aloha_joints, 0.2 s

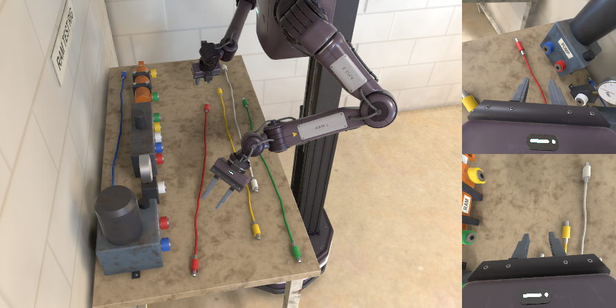R joints 1 51 -61 118 44 -97 102, 308 -284 95, 12 -48 -87, -99 -17 -5, 40. L joints -49 36 2 121 19 -39 75, 358 400 122, 64 33 -70, 71 -61 36, 40. Torso joints 928. Base. Camera 429 1240 1088, -11 -72 -68, -99 16 -1
[-0.854, 0.631, 0.028, 2.108, 0.333, -0.687, 1.313, 0.37, 0.013, 0.890, -1.059, 2.053, 0.766, -1.696, 1.777, 0.36, 0.928, 0.000, 0.000, 0.000]

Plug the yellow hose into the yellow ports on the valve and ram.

[-0.824, 0.552, 0.049, 2.090, 0.338, -0.958, 1.386, 0.37, -0.056, 0.886, -1.060, 2.065, 0.820, -1.690, 1.811, 0.36, 0.930, 0.000, 0.000, 0.000]
